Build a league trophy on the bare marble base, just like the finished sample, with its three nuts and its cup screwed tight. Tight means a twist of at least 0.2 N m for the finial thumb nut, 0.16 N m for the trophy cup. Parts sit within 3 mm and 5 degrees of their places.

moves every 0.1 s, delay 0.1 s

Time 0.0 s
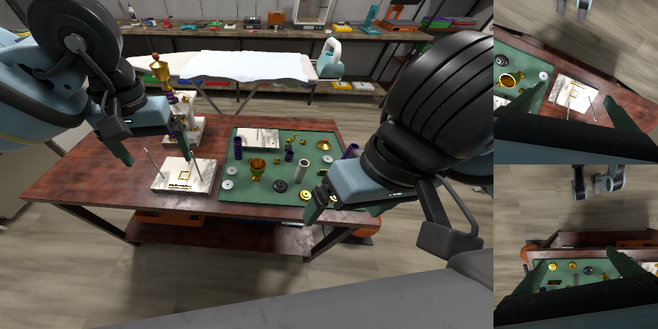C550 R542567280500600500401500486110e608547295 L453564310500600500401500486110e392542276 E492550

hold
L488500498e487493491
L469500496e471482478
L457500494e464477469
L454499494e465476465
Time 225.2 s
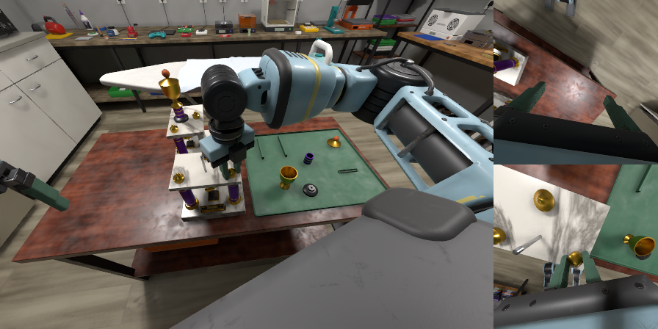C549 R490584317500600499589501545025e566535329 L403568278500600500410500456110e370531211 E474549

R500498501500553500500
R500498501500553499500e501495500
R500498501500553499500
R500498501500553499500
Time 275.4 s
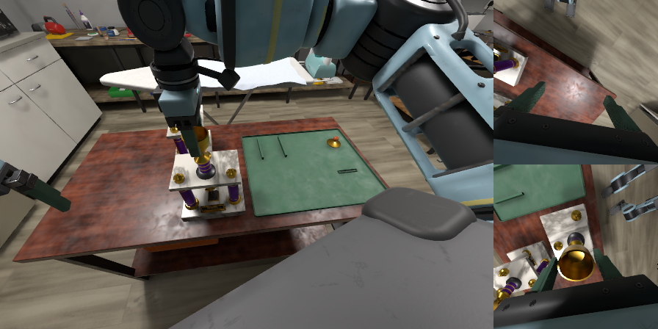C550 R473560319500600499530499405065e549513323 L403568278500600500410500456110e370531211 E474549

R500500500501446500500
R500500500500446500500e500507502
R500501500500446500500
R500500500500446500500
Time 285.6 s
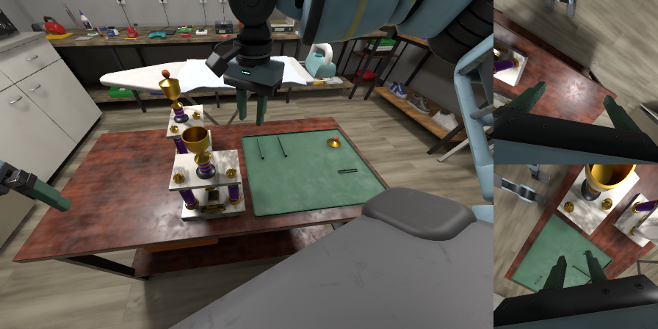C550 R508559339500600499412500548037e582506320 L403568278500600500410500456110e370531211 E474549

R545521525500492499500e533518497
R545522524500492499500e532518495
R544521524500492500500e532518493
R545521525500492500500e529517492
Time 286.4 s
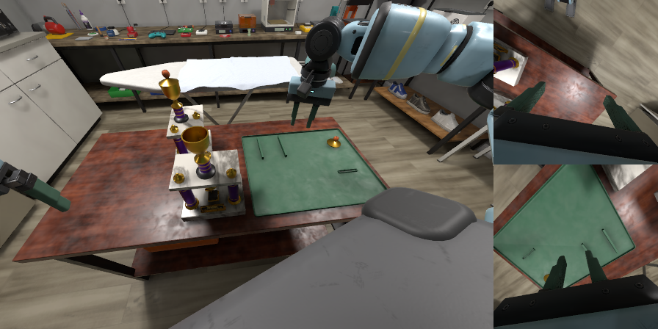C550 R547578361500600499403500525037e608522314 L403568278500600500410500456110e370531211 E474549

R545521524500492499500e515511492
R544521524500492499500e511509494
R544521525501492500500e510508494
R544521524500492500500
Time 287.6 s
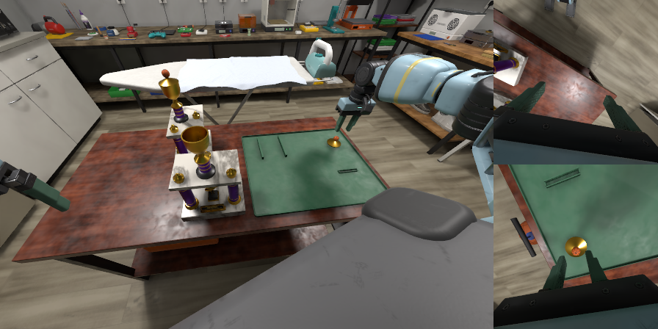C550 R599606389500600499400500493037e609535315 L403568278500600500410500456110e370531211 E474549

hold
hold
hold
hold
hold
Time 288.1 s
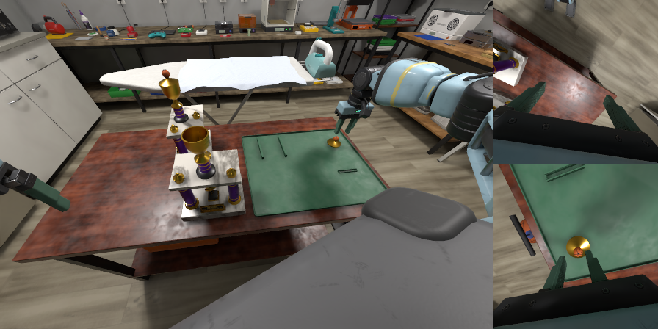C550 R599608390501600500400501492037e609536315 L403568278500600500410500456110e370531211 E474549

hold
R500501501
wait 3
R497511502
R495521504500500501500
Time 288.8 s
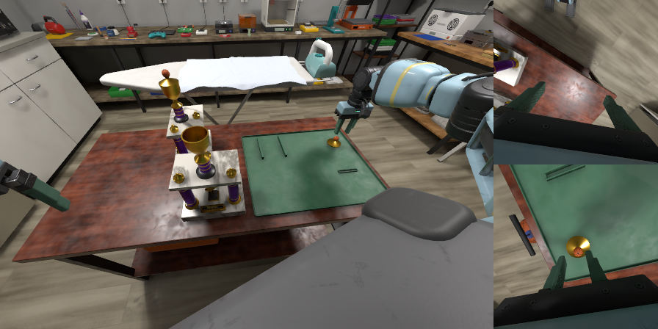C550 R599608390501600500400501493037e607537316 L403568278500600500410500456110e370531211 E474549

R497525503
R499522501
R500513500
hold
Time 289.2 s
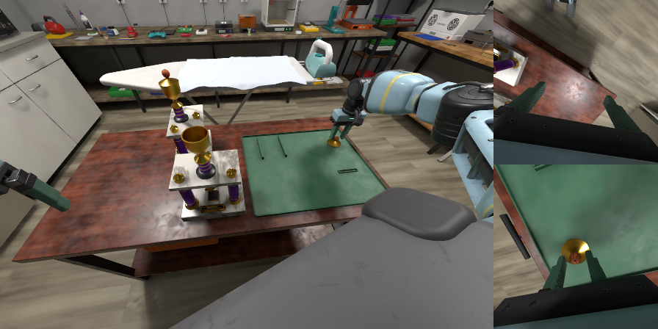C550 R598618391500600500400500492037e605541318 L403568278500600500410500456110e370531211 E474549

R500500500
hold
R500500500500500500479
hold
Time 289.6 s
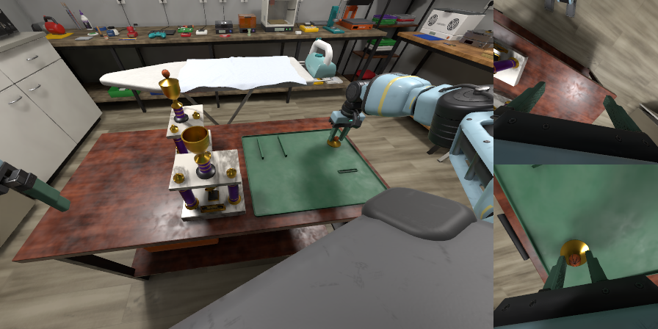C550 R598618391500600500400500492030e605541318 L403568278500600500410500456110e370531211 E474549

hold
hold
R500498500
R500487500500500500495
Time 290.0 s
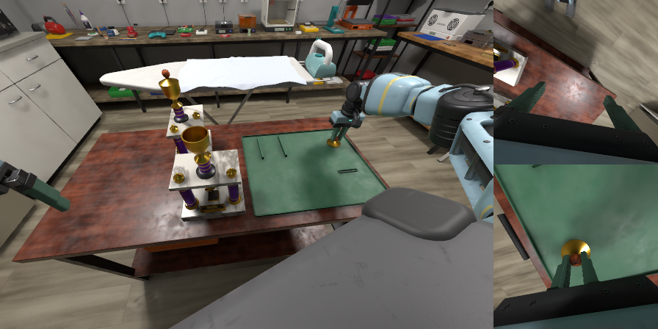C550 R598618391500600500400500492020e605541318 L403568278500600500410500456110e370531211 E474549

R499473499
R492461495
R484456491e512478493
R474460486e512480491
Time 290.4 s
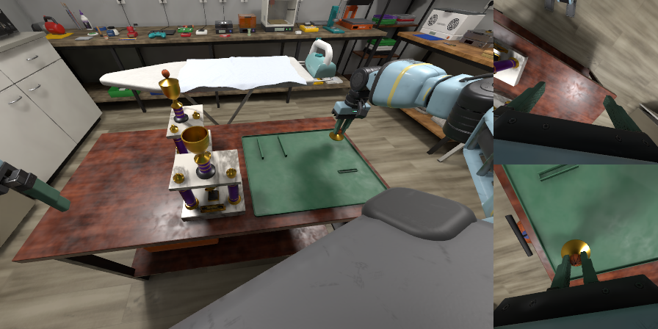C550 R594603389500600500400500492020e609534315 L403568278500600500410500456110e370531211 E474549

R466468481e510485491
R461475478e508488492
R459478477e504491496
R458478476e501492498
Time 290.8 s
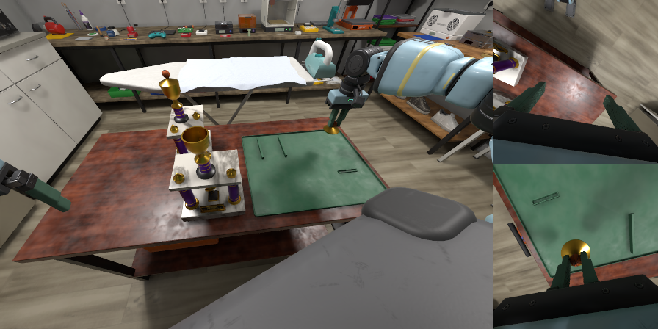C550 R578591380500600500400500492020e613529312 L403568278500600500410500456110e370531211 E474549

R457478476e498491500
R458479477e495490502
R458479477e492490504
R457478477e489487505
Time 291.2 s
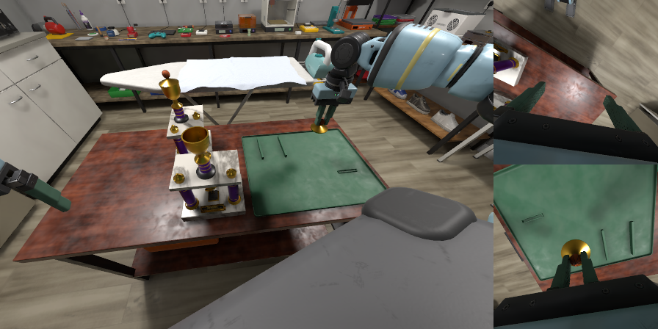C550 R560581370500600500400500492020e611525312 L403568278500600500410500456110e370531211 E474549

R458479476
R458478476
R458478476
R458478477e480484507
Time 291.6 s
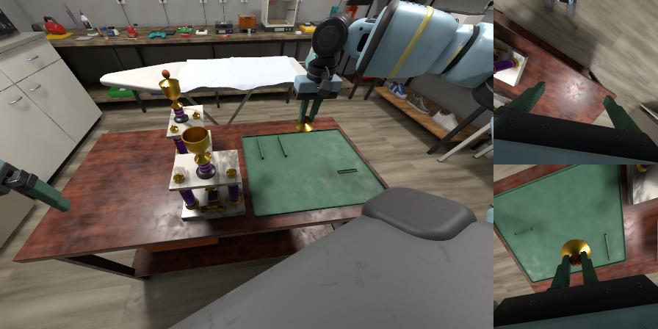C550 R542572359500600500400500492020e605519315 L403568278500600500410500456110e370531211 E474549

R458479476e477482507
R458478476e475483507
R458478476e474483506
R458479477e470483506
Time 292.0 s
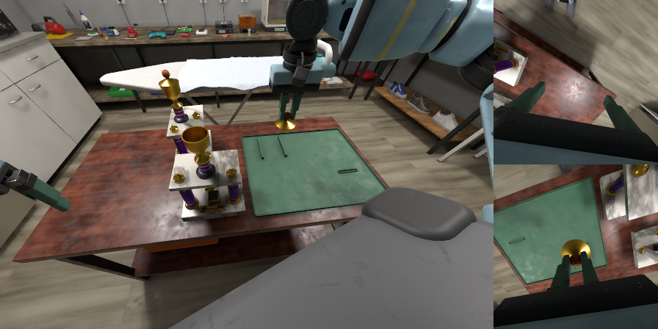C550 R523562348500600500400501492020e594511318 L403568278500600500410500456110e370531211 E474549

R458478477e469484505
R458478476e468483503
R458478476e466482501
R458478476e465482499
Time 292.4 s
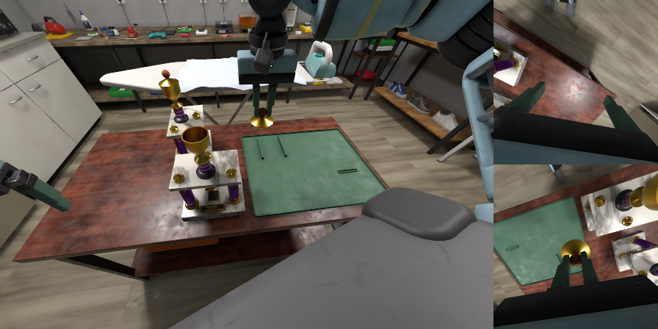C550 R505552338501600500400501492020e579504320 L403568278500600500410500456110e370531211 E474549

R458479476e464484497
R458479476e463484495
R459478477e462485493
R458478476e461486491
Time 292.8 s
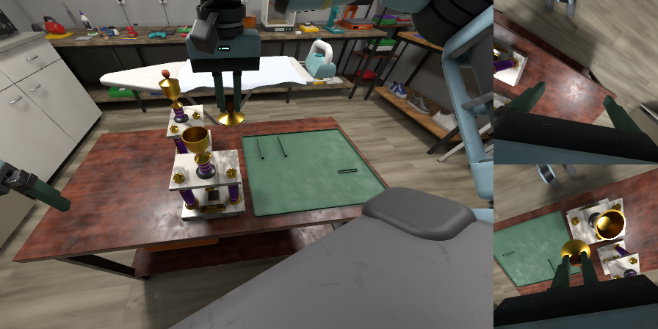C550 R487543327501600500400501492020e562496317 L403568278500600500410500456110e370531211 E474549

R460482477e461489490
R469494482e472494492
R480506489
R491507496500500501500
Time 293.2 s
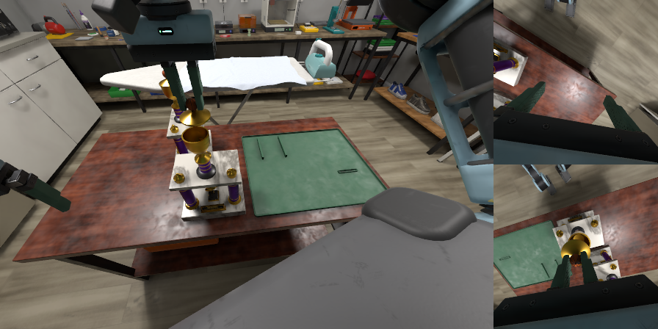C549 R473540319501600500400501492020e549493314 L403568278500600500410500456110e370531212 E474549

R498503499
hold
hold
R500509501
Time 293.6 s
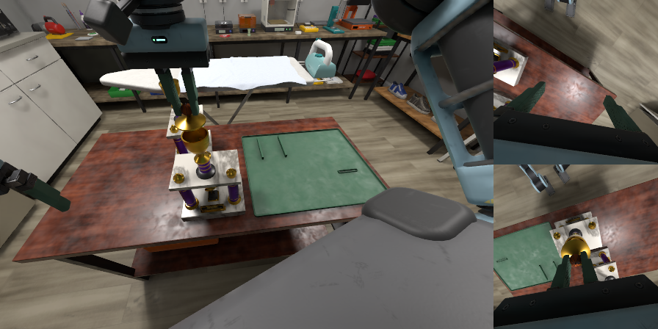C550 R473540319500600500400500492020e549494314 L403568278500600500410500456110e370531211 E474549

R501519501499500500500
R501520501
R500515501500500501500
R500508500
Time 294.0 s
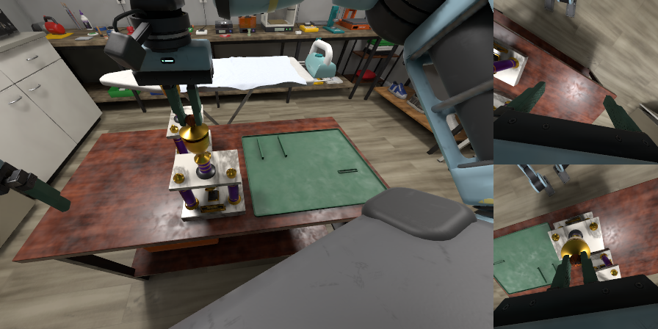C550 R473548319499600499400499492020e550497316 L403568278500600500410500456110e370531211 E474549

R501503499
hold
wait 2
R500501500500500500517
hold
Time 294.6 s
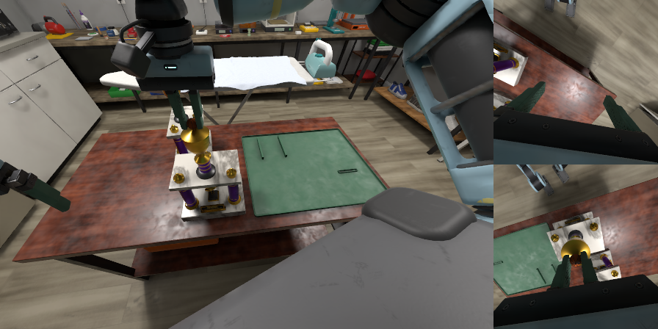C550 R473548319499600499400499492020e550497317 L403568278500600500410500456110e370531211 E474549

hold
hold
R500493500
R500481500
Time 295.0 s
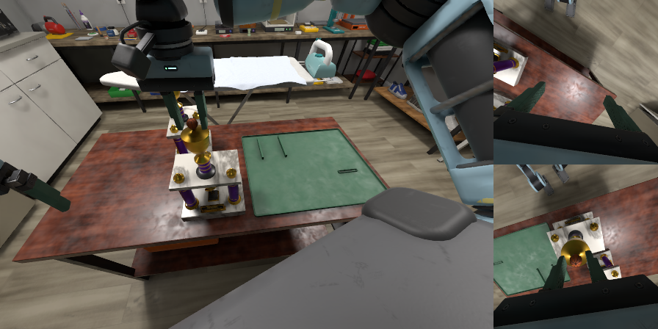C550 R473548319499600499400499492037e550497317 L403568278500600500410500456110e370531211 E474549

R510476501e508489495
R527480503e524490498
R541487505e538495501
R548494507e545502503
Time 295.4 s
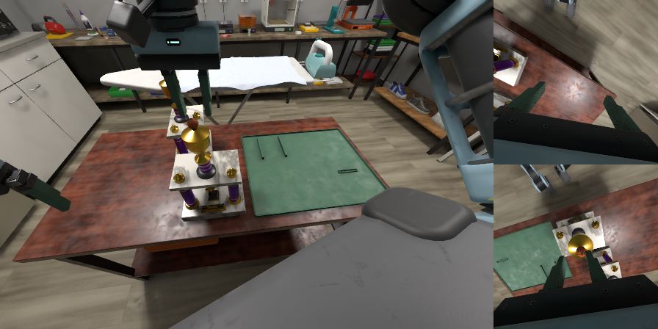C549 R481540320499600500400499492037e560494316 L403568278500600500410500456110e370531211 E474549

R549499506e546514507
R549500506
R545501506
R536500505
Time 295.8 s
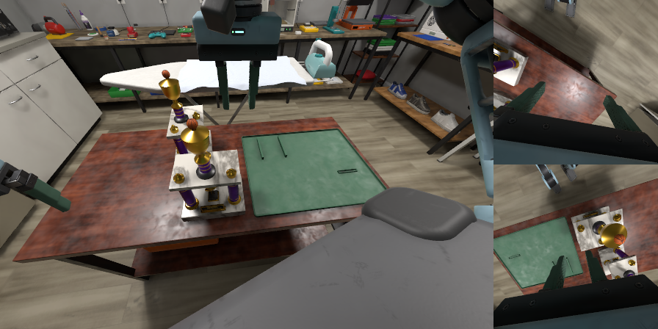C550 R502539323499600500400499492037e580499317 L403568278500600500410500456110e370531211 E474549

R523500503
R510500501
hold
hold
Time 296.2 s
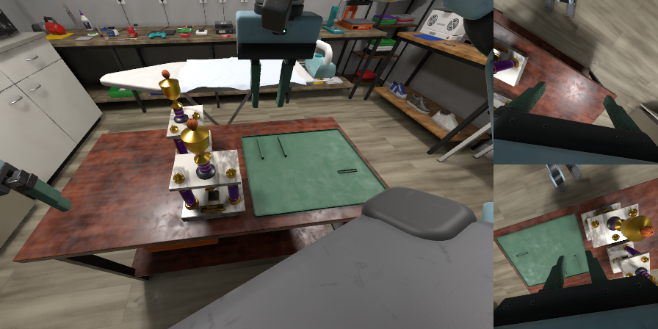C550 R510539324499600500400499492037e585501317 L403568278500600500410500456110e370531211 E474549

hold
hold
hold
hold
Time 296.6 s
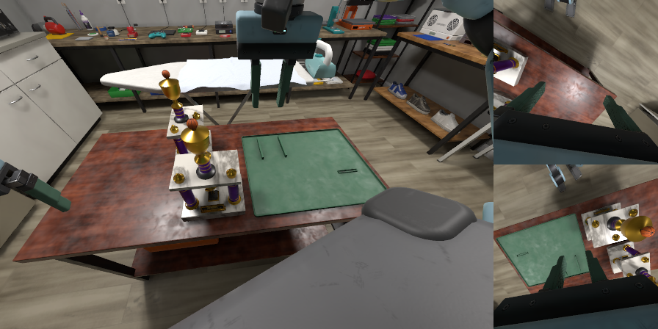C550 R510539324499600500400499492037e585501317 L403568278500600500410500456110e370531211 E474549

hold
hold
hold
hold
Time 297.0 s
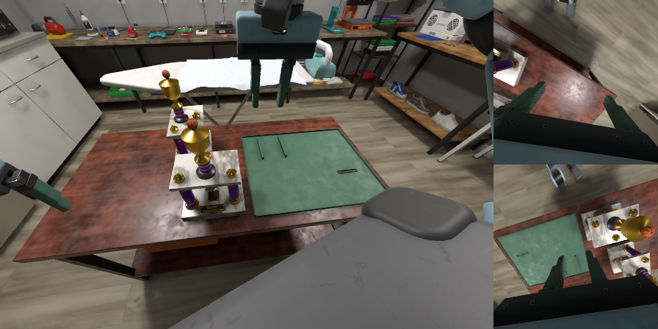C550 R510539324499600500400499492037e585501317 L403568278500600500410500456110e370531211 E474549

done
